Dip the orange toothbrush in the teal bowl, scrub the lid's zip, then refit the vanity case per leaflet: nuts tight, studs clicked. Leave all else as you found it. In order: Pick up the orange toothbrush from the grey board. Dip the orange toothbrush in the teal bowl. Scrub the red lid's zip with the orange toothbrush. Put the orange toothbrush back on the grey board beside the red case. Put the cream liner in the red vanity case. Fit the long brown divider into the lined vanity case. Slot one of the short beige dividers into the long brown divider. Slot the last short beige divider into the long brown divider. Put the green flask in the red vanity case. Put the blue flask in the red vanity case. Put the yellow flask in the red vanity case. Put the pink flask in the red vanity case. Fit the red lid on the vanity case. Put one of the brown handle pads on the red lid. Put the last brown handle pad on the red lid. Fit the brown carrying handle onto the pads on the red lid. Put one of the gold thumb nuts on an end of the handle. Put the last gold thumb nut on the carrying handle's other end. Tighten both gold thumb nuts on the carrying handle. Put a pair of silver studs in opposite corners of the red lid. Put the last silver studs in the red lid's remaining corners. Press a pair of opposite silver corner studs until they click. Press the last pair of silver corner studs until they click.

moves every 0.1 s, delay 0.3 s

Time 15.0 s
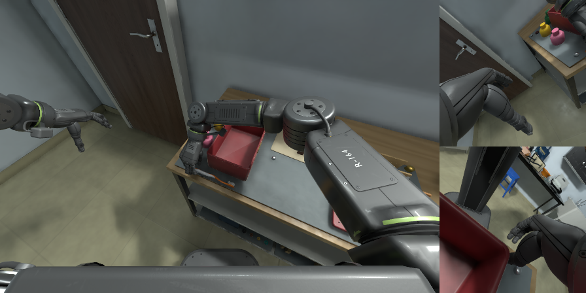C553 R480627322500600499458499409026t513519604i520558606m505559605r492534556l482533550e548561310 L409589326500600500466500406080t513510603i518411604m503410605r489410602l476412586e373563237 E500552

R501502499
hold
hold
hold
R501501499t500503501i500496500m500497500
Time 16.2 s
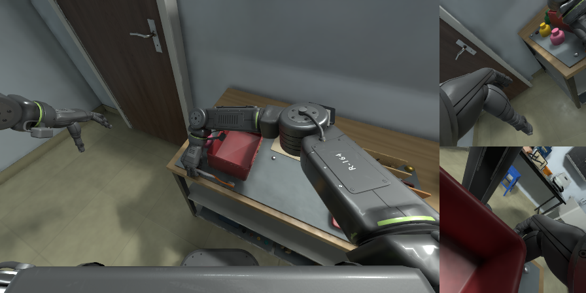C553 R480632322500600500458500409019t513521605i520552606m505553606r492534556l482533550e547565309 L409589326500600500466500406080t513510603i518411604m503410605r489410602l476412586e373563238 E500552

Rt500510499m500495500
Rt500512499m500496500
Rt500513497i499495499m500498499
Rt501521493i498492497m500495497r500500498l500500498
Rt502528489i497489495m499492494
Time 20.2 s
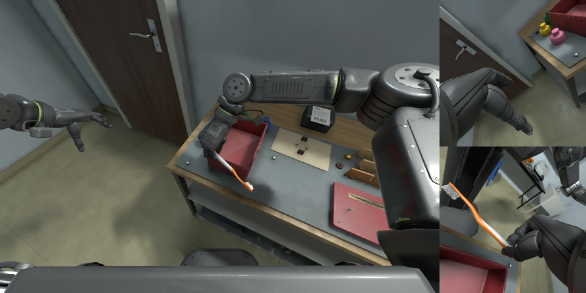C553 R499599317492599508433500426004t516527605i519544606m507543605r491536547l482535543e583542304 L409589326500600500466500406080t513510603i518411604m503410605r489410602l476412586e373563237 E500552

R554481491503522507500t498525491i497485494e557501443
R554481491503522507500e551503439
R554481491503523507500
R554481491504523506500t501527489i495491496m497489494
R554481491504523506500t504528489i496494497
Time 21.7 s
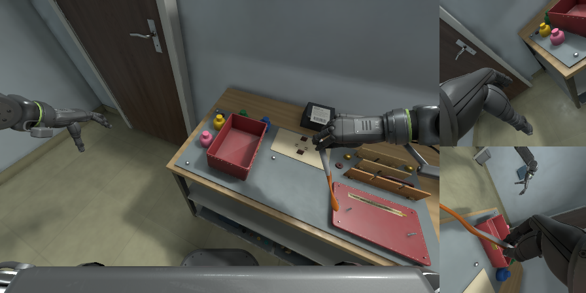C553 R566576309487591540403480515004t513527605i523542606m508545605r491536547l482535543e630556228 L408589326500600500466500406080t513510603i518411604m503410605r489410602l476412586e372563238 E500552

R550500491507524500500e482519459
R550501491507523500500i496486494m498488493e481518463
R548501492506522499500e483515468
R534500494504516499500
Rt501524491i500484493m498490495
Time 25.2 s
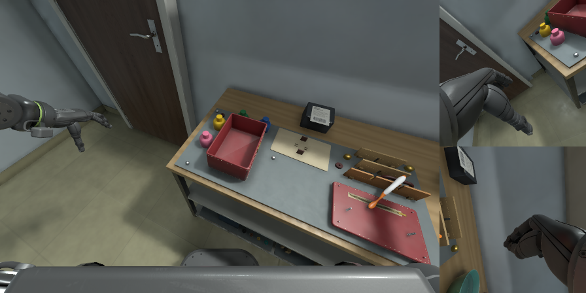C553 R658579297570564531497459591000t513540602i520539604m504539603r491536547l482535542e612583195 L408589326500600500466500406080t513510603i518411604m503410605r489410602l476412586e372563238 E500552

R548505496502524493500r500499503e506516532
R548504496501524493500m500502501r500499502l500499502
R547504496501524493500r500499501e511503532
R547504496500524493500e516492530
R547504496500524493500t500497500r500500501e519482528
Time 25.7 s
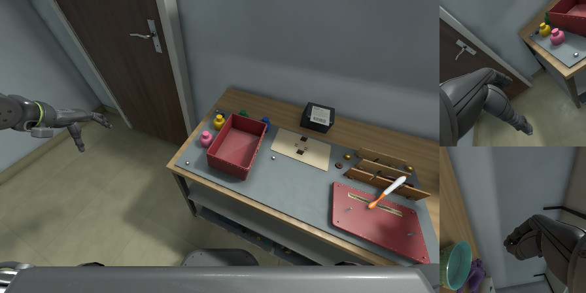C553 R679581295582557508523455586000t512537602i521541605m504540604r492536549l482535544e613591206 L408589326500600500466500406080t513510603i518411604m503410605r489410602l476412586e372563238 E500552

R547504496500524493500i500501500m500502501e523472528
R547504496500524493500e525462530
R547504496500524493500e525454534
R547502494499523494500e527429538
R544500492499521494500t499491502i501501501m500502502r500499505l501499505e524414548
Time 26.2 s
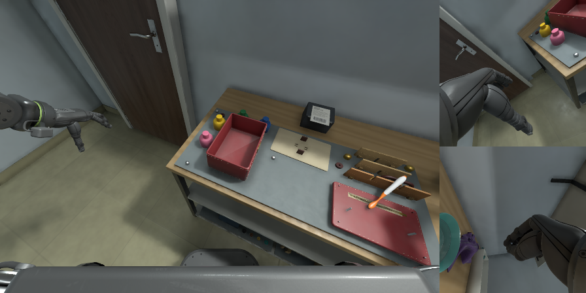C553 R699583293584550479547451573000t513537601i521541605m504540604r492535550l482534545e620587218 L408589326500600500466500406080t513510603i518411604m503410605r489410602l476412586e372563238 E500552

R537498494500518494500t499495502m500501501
R522497499501512495500
Rt500500501i499499500l500500501
R502498502t500501501m501499500
Rt500502501
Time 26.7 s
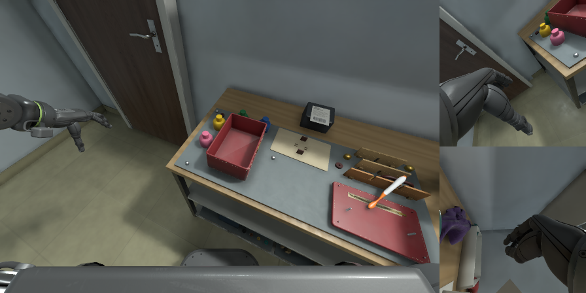C553 R719585289577542452564447556000t512531603i522543606m504543606r492534554l482533549e630559235 L408589326500600500466500406080t513510603i518411604m503410605r489410602l476412586e372563238 E500552

Rt501503500
Rt501505500i499499499
R495499501500498501500t501498500i500509501m500507500
R488499504501494503500t500491500i500513500m500513499
R479498508502488505500t500486500i501516501m500516500e501518466
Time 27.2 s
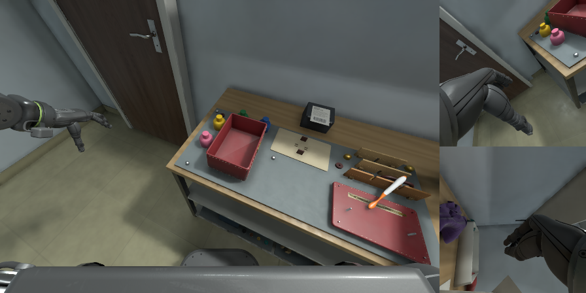C553 R721585290576541449565445552000t512532604i521542606m505542606r492534556l482533550e630554242 L408589326500600500466500406080t513510603i518411604m503410605r489410602l476412586e372563238 E500552

R471497511503483506500i500514500m500512500e499518458
R467495512504480506500i500508499e498515459
R466494513504478506500e496511460
R465495514504478506500e494511463
R465496514504478507500i500501500
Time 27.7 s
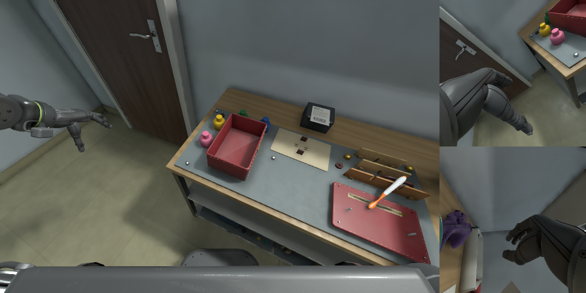C553 R715585293578546458562448559022t512522605i520556606m505557606r492534556l482533550e630558233 L408589326500600500466500406080t513510603i518411604m503410605r489410602l476412586e372563238 E500552

R465496515505478507500
R465496515505478507500
R465497514504477507500
R465498513504477508500
R466499511503477508500
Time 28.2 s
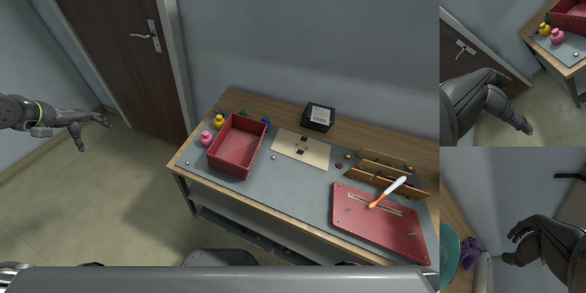C553 R701584300582555486546449573028t512519604i520559606m505560605r492534556l482533550e628563218 L408589326500600500466500406080t513510603i518411604m503410605r489410602l476412586e372563238 E500552

R467501509502477508500
R469504505502477509500
R470506501501478509500
R471507498500478509500
R472508496499478509500
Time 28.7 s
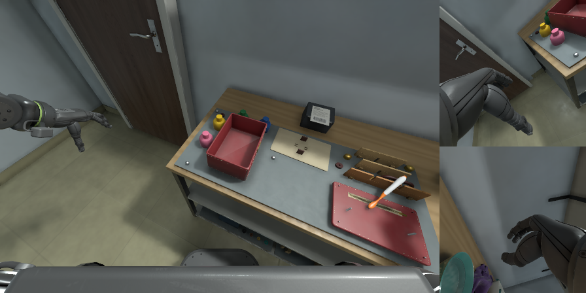C553 R687584307576564515526449582028t512519604i520560606m505560605r492534556l482533550e625564209 L408589326500600500466500406080t513510603i518411604m503410605r489410602l476412586e372563238 E500552

R473509495498477509500
R473509494498477509500
R473509494499478509500
R474509495499478509500
R474509495499478510500
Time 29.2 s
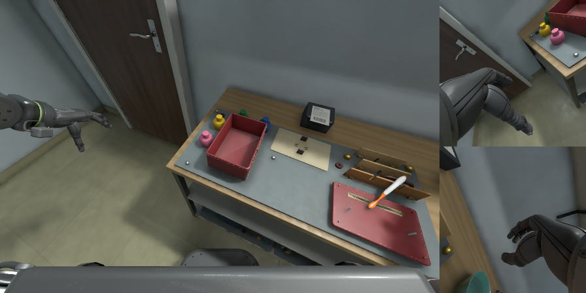C553 R674587307559572536505452588028t512519604i520560606m505560605r492534556l482533550e623555201 L408589326500600500466500406080t513510603i518411604m503410605r489410602l476412586e372563238 E500552

R474510495498478510500e500450525
R473511495498478510500e500460526
R473511496498478509500e502473526
R473512495498478509500e503485523
R473513494498478510500
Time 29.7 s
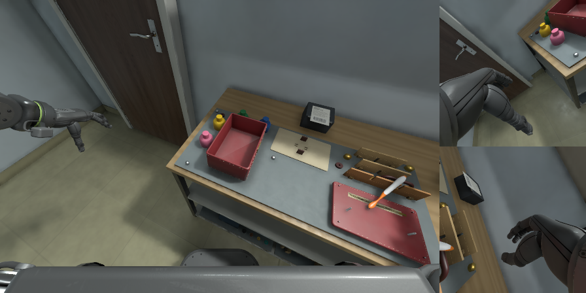C553 R662591306535579550483453587028t512519604i520560606m505560605r492534556l482533550e623534205 L408589326500600500466500406080t513510603i518411604m503410605r489410602l476412586e372563238 E500552

R473519491497478510500
R474527487496478509500
R475533484496479508500
R477535483496481507500
R483529485496485505500
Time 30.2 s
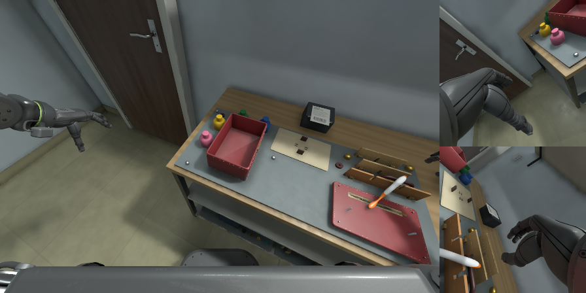C553 R650596304508584554462452579028t512519604i520560606m505560605r492534556l482533550e624527214 L408589326500600500466500406080t513510603i518411604m503410605r489410602l476412586e372563238 E500552

R490518490
hold
hold
hold
hold
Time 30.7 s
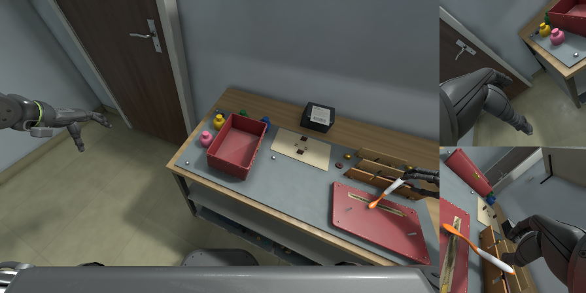C553 R641609298488586549448452571028t512519604i520560606m505560605r492534556l482533550e627532220 L408588326500600500466500406080t513510603i518411604m503410605r489410602l476412586e372563238 E500552

R500510500502499500500
R500521500503499500500
R500528502504499501500
R500528503503499501500
R499524505
R498519506
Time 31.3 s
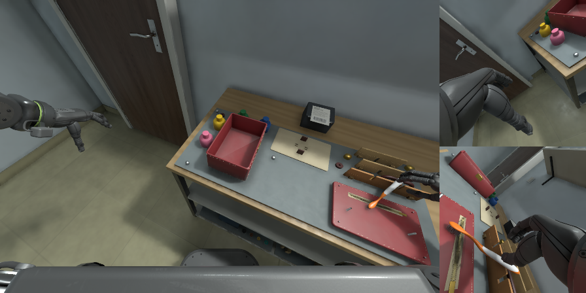C553 R641613298487586550447451569028t512519604i520560606m505560605r492534556l482533550e628535222 L408588326500600500466500406080t513510603i518411604m503410605r489410602l476412586e372563238 E500552

R498511505501500499500
hold
hold
R500500499500500500500
hold
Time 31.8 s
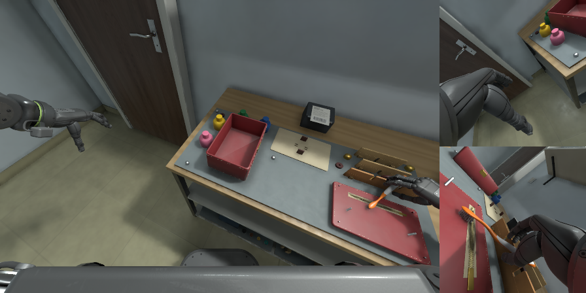C553 R640622300485584552447449567028t512519604i520560606m505560605r492534556l482533550e629542226 L408588326500600500466500406080t513510603i518411604m503410605r489410602l476412586e372563238 E500552

hold
R499499499
hold
R499500500
hold
Rt500505500i500494500m500495500
hold
Rt500505500i500494500m500495500
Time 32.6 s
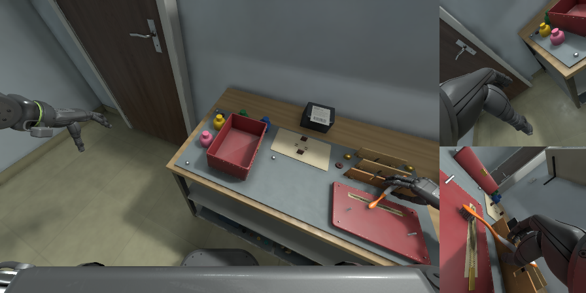C553 R640623301486584553446449567028t512519604i520560606m505560605r492534556l482533550e630543227 L408588326500600500466500406080t513510603i518411604m503410605r489410602l476412586e372563238 E500552

R500499499t500504500i500494500m500494500
Rt500504500i500494500m500495500
Rt500504500i500494500m500494500
Rt500505500i500493500m500494500
Rt500505500i500493500m500494500
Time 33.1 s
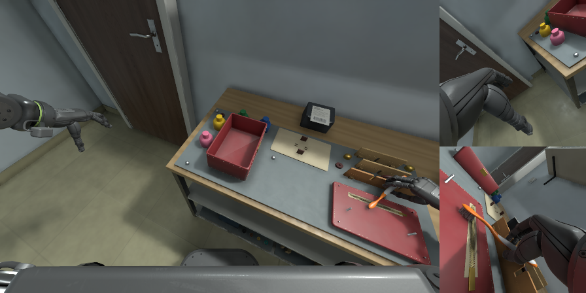C553 R640623301486584553446449567015t512525605i520552606m505553606r492534556l482533550e630543227 L408588326500600500466500406080t513510603i518411604m503410605r489410602l476412586e372563238 E500552

Rt500503500m500494499
Rt501504499m500498499
Rt501513496i497493497m500496497r500500498l500500498
Rt502521491i497490495m499493495
Rt502522491i497489495m499492495r500500497l501500498
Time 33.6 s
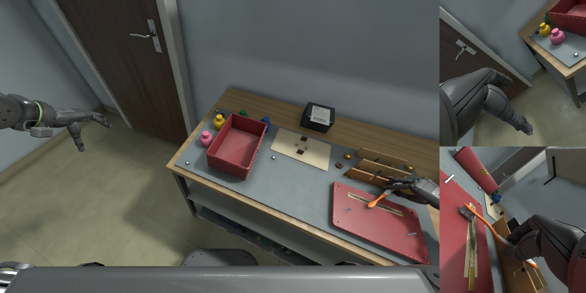C553 R640623301486584553446449567005t512528605i521545606m505545606r492534556l482533550e630543227 L408588326500600500466500406080t513510603i518411604m503410605r489410602l476412586e372563238 E500552

Rt503521491i497489495m499491495l501500498
Rt502513494r500500498
Rr500500498l500500498
Rr500500498l500500498
Rr500500498
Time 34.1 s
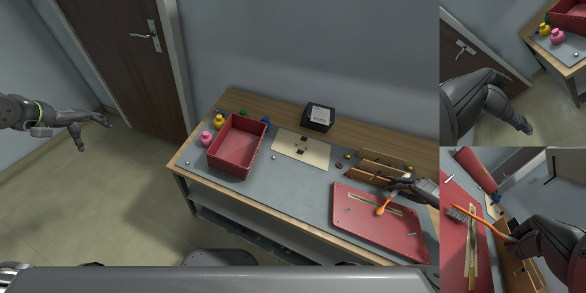C553 R640623301486584553446449567000t512539601i520541604m504542603r492534553l483533547e630543227 L408588326500600500466500406080t513510603i518411604m503410605r489410602l476412586e372563238 E500552

R500500499t503516492i497489495m500492496r500500498l500501498
R500503499t506527482i495482491m500486492r500501498
R500506499t507532476i494480488m500484489
R499509499t507530478i493480488r500501498l500501499
R499510499t504523485i495484491m500490493
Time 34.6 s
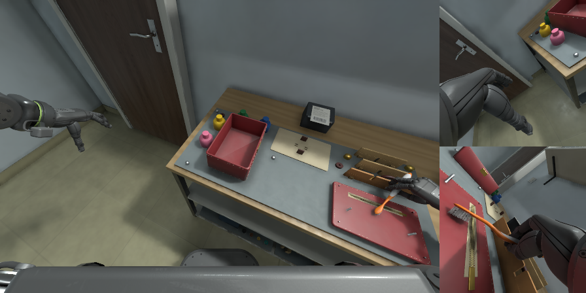C553 R640623301486584553446449567000t512539601i520540604m503540602r492534550l482533545e630543227 L408588326500600500466500406080t513510603i518411604m503410605r489410602l476412586e372563238 E500552

R499508499t501507497i498495498m500499500r500499500
Rt500498501i500501501m499504503r500499501l500499501
R500501499t500497500i500502500m499506503
Rt499497500i500500499m499506503
Rt499497500i500502500m499507503
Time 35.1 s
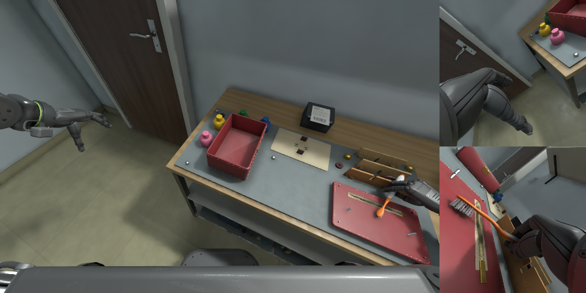C553 R640627301485584553446449567000t513542600i520541605m504534598r492534548l482534544e630545228 L408588326500600500466500406080t513510603i518411604m503410605r489410602l476412586e372563238 E500552

Rt499493501i500507498m499510503r500500501l500500501
Rt499482503i500517498m500518504r500500502l500500503
Rt499478504i500516498m500518505r500501504
Rt500486503i500510500m501512503l501500503
Rt500495502m502506502r500500503l501499502
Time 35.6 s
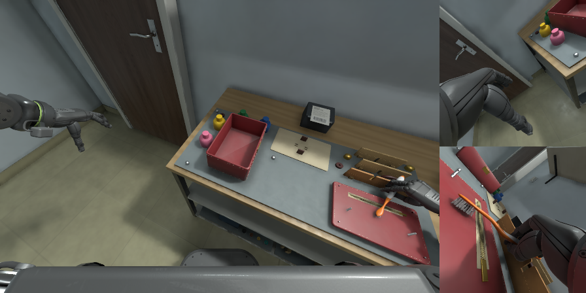C553 R640627301486584553446449567000t513538600i520546606m503541601r492534549l482533545e630546229 L408588326500600500466500406080t513510603i518411604m503410605r489410602l476412586e372563238 E500552

Rr500499502l501499502
Rt500501500r500500502
Rr500500502l500500501
hold
hold
R500498499
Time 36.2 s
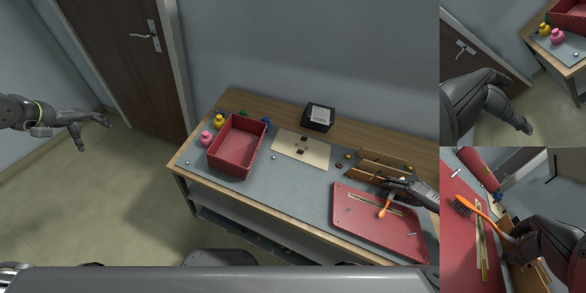C553 R640627301486584553446449567024t512521604i520558605m505557605r492534555l483532549e630546229 L408588326500600500466500406080t513510603i518411604m503410605r489410602l476412586e372563238 E500552

R500496497
R501493495
R501491493
R501491493
R500493495
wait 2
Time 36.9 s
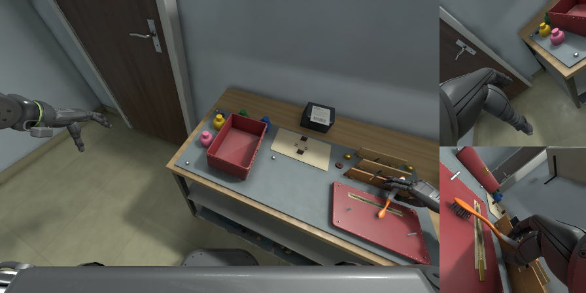C553 R641625299486584553446449567024t512521604i520558605m505557605r492534556l482532550e630544227 L408588326500600500466500406080t513510603i518411604m503410605r489410602l476412586e372563238 E500552

hold
R500499499499496500500t500502501i500499501m500498500
R501498498498493500500t501504499i500499500m500497499
R502497498498491499500t502516496i499493499m500492497r500500498l500501499
R501496498498490499500t500504499i500498499m500498499r499500500l500501500
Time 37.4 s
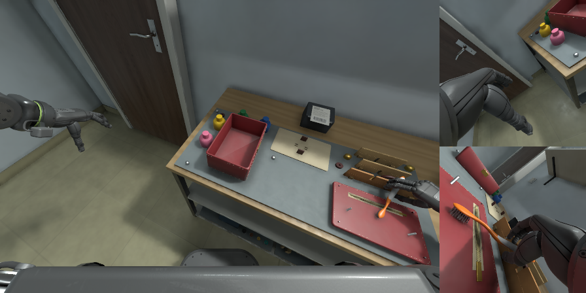C553 R641624298485584552446449567024t512521604i520558605m505557605r492534556l482532550e630543226 L408588326500600500466500406080t513510603i518411604m503410605r489410602l476412586e372563238 E500552

R501497498497489499500t499497501i500499500m500502501
R501497498497490499500t499491502i500502501r500500501l500500501
R501498498498493500500t499494501
hold
R500499499
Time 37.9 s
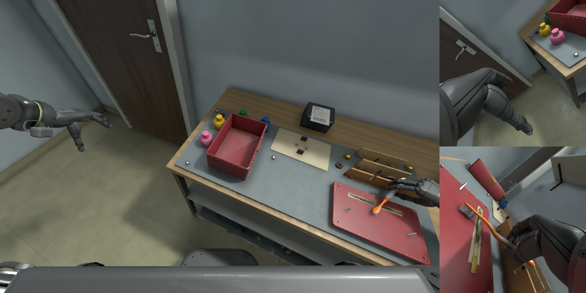C553 R641623298479586547437452561015t513527604i520555605m505554605r491534555l482533550e630544229 L408588326500600500466500406080t513510603i518411604m503410605r489410602l476412586e372563238 E500552

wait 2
Rt500505500i500495500m500495500
hold
Ri500494500m500495500
Rt500504500i500494500m500495500
Rt500504500i500494500m500495500
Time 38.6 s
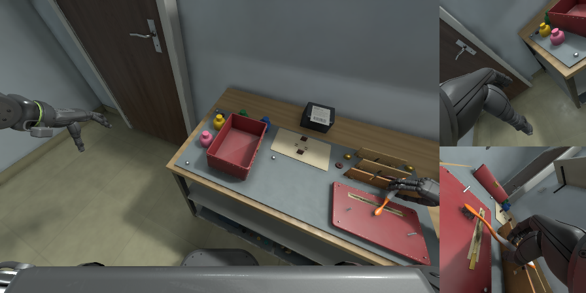C553 R641622298477586545434452558019t512523604i520555606m505555605r492534555l482533550e630545230 L408588326500600500466500406080t513510603i518411604m503410605r489410602l476412586e372563238 E500552

Rt501500500i500498500m500495500
Rt501504499i499496499m500498499
Rt501511496i499493497m500495497r500500498l500500498
Rt502519493i498490496m499493495
Rt502520492m499492495r500500497l501500498
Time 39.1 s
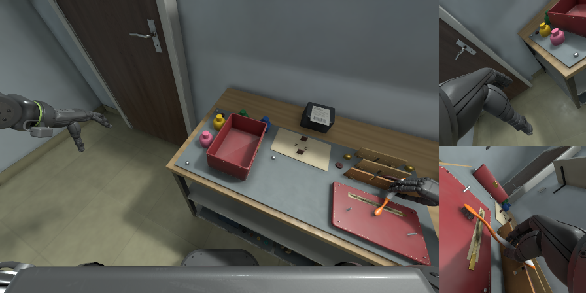C553 R641622298477586545434452558009t512527605i520549606m505548606r492534555l482533550e630545230 L408589326500600500466500406080t513510603i518411604m503410605r489410602l476412586e372563238 E500552

Ri498490496m499492496l501500498
Rt502519493r500500498
Rr500500498l500500498
Rr500500498l500500498
hold
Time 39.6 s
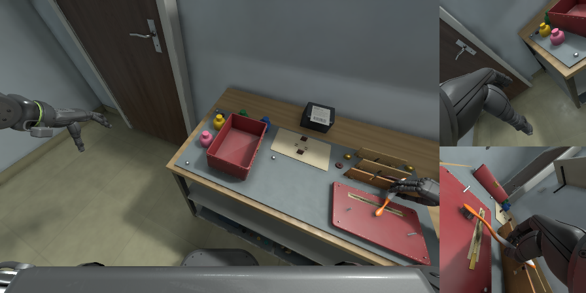C553 R641623298477586545434452558006t513529604i520548606m505548605r492534553l482533548e630545230 L408588326500600500466500406080t513510603i518411604m503410605r489410602l476412586e372563238 E500552

Rr500500498l500500498
R499498499
R498494499
R497489500i498489496r500501498l500501499
R495484502
R492481503
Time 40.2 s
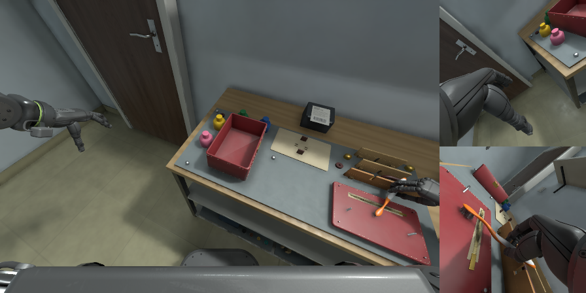C553 R641622298477586545434452558006t513529604i520548606m505548605r492534549l482533544e630545230 L408588326500600500466500406080t513510603i518411604m503410605r489410602l476412586e372563238 E500552

R489479504
R488478504i497490496r499501499l500501499
R491483503
hold
hold
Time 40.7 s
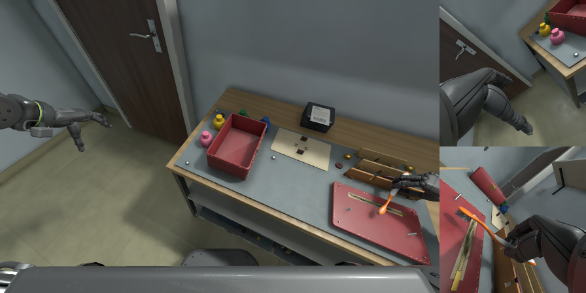C553 R638616299477586545434453559006t512529604i521547606m505548605r492535548l482534543e629541227 L408588326500600500466500406080t513510603i518411604m503410605r489410602l476412586e372563238 E500552

hold
hold
R501493503501505498500
R501485507501510497500
R502477511502516495500
R502473514503519494500
